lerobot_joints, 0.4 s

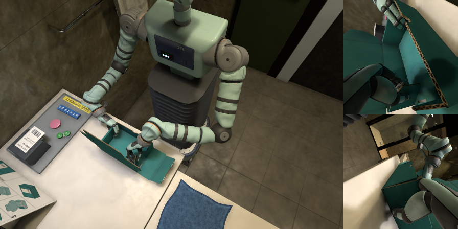R joints 15 22 -5 101 97 -84 -61, 459 -148 837, 43 29 -86, -4 95 30, 5, tips 10 30 103, 17 46 103, 4 47 103. L joints 44 25 -47 102 41 -81 15, 515 33 869, 46 27 -84, -46 89 4, 1, tips 13 -31 105, 19 -45 105, 4 -45 105. Torso joints 264. Base. Camera 656 328 1757, -42 -26 -87, -50 87 -2
{"right_j1.pos": 15.0, "right_j2.pos": 22.3, "right_j3.pos": -5.0, "right_j4.pos": 101.0, "right_j5.pos": 96.6, "right_j6.pos": -83.7, "right_j7.pos": -61.0, "right_grip.pos": 6, "right_thumb_x.pos": 10.0, "right_thumb_y.pos": 29.7, "right_thumb_z.pos": 103.5, "right_index_x.pos": 17.0, "right_index_y.pos": 46.2, "right_index_z.pos": 102.6, "right_middle_x.pos": 4.0, "right_middle_y.pos": 47.4, "right_middle_z.pos": 103.3, "left_j1.pos": 44.0, "left_j2.pos": 25.1, "left_j3.pos": -47.4, "left_j4.pos": 102.4, "left_j5.pos": 41.0, "left_j6.pos": -80.9, "left_j7.pos": 14.8, "left_grip.pos": 1, "left_thumb_x.pos": 12.7, "left_thumb_y.pos": -31.0, "left_thumb_z.pos": 104.6, "left_index_x.pos": 18.7, "left_index_y.pos": -44.8, "left_index_z.pos": 105.2, "left_middle_x.pos": 3.8, "left_middle_y.pos": -44.6, "left_middle_z.pos": 104.5, "t1.pos": 263.9, "forward.pos": 0.0, "left.pos": 0.0, "turn_left.pos": 0.0}

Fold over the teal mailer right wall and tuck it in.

{"right_j1.pos": 14.4, "right_j2.pos": 20.9, "right_j3.pos": -4.4, "right_j4.pos": 98.6, "right_j5.pos": 96.8, "right_j6.pos": -82.9, "right_j7.pos": -66.2, "right_grip.pos": 0, "right_thumb_x.pos": 17.1, "right_thumb_y.pos": 60.5, "right_thumb_z.pos": 87.1, "right_index_x.pos": 16.7, "right_index_y.pos": 33.0, "right_index_z.pos": 96.4, "right_middle_x.pos": 4.2, "right_middle_y.pos": 40.9, "right_middle_z.pos": 100.3, "left_j1.pos": 44.2, "left_j2.pos": 25.0, "left_j3.pos": -47.4, "left_j4.pos": 101.9, "left_j5.pos": 41.2, "left_j6.pos": -80.6, "left_j7.pos": 14.5, "left_grip.pos": 27, "left_thumb_x.pos": 12.7, "left_thumb_y.pos": -20.8, "left_thumb_z.pos": 104.0, "left_index_x.pos": 17.5, "left_index_y.pos": -56.6, "left_index_z.pos": 105.2, "left_middle_x.pos": 3.8, "left_middle_y.pos": -56.4, "left_middle_z.pos": 104.5, "t1.pos": 263.0, "forward.pos": 0.0, "left.pos": 0.1, "turn_left.pos": 0.0}
